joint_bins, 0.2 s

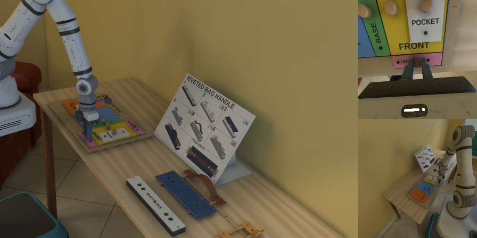R joints 57 30 132 -1 18 -48, 271 -321 34, 0 -1 -100, -14 -99 1, 18. Torso joints 501. Camera -551 -1620 955, 63 61 -47, 73 -68 9

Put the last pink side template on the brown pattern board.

128 128 128 128 128 128 63 128
